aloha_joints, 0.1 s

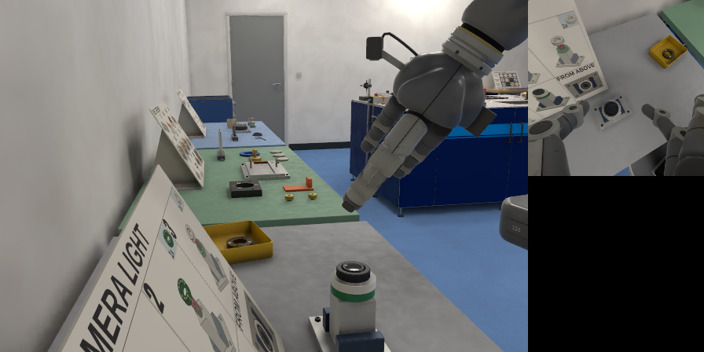R joints -48 4 -23 113 -55 64 159, 570 91 234, 44 -37 -82, -65 -76 0, 90, tips 0 -58 176, 30 124 157, 0 55 178, -30 122 159. Torso joints 692. Base. Camera 865 568 376, -30 -92 -23, -95 32 -2
[-0.841, 0.070, -0.398, 1.969, -0.961, 1.109, 2.775, 0.59, 0.000, -0.058, 0.176, 0.030, 0.124, 0.157, 0.000, 0.055, 0.178, -0.030, 0.122, 0.159, 0.692, 0.000, 0.000, 0.000]

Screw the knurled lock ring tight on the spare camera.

done
